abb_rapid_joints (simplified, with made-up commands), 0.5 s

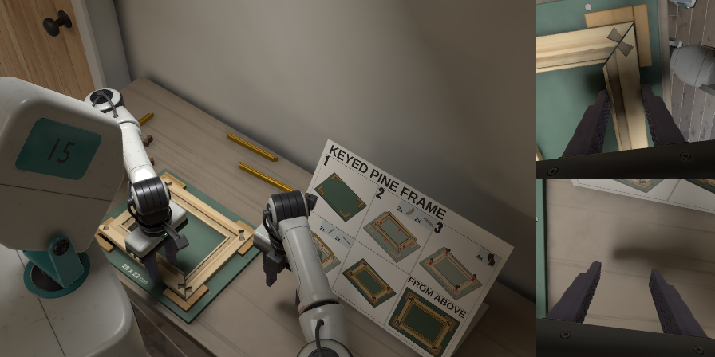R joints 101 25 -92 96 -80 91 -128, 450 -80 939, 0 0 -100, 32 -95 0, 64. L joints 85 38 -81 138 -88 100 28, 272 133 891, -1 6 -100, -95 -32 0, 42. Torso joints 310. Base. Camera 57 -652 2071, 35 56 -75, 84 -54 -1
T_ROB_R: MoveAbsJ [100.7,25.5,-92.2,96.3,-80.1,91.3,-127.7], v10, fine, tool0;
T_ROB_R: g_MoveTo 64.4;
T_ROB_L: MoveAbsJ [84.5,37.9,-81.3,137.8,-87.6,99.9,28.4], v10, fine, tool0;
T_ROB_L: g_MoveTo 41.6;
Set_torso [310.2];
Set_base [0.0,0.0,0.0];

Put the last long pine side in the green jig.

T_ROB_L: MoveAbsJ [83.4,37.3,-82.2,137.6,-89.5,99.1,28.7], v20, fine, tool0;
T_ROB_L: g_MoveTo 1.3;
